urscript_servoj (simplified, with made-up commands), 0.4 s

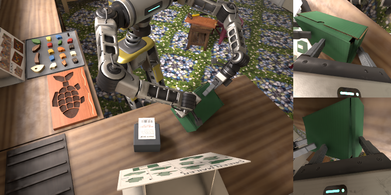R joints 83 40 -106 83 122 -58 35, 461 -121 125, -16 52 -84, -17 -85 -49, 96. L joints 76 26 -95 72 -65 66 37, 471 36 125, -23 -49 -84, -6 87 -49, 96. Torso joints 407. Base. Camera 703 -662 867, -44 46 -77, 72 70 0
right: servoj([1.4432, 0.7020, -1.8480, 1.4417, 2.1229, -1.0168, 0.6171])
right: rq_move(33)
left: servoj([1.3301, 0.4459, -1.6605, 1.2576, -1.1387, 1.1442, 0.6432])
left: rq_move(32)
set_torso([0.407])
set_base([0.000, 0.000, 0.0000])

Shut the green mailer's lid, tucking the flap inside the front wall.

right: servoj([1.4532, 0.8119, -1.9370, 1.7224, 1.7790, -0.6575, 0.7708])
right: rq_move(35)
left: servoj([1.3184, 0.5783, -1.7389, 1.5728, -1.4341, 0.7906, 0.7713])
left: rq_move(35)
set_base([0.000, 0.000, -0.0001])
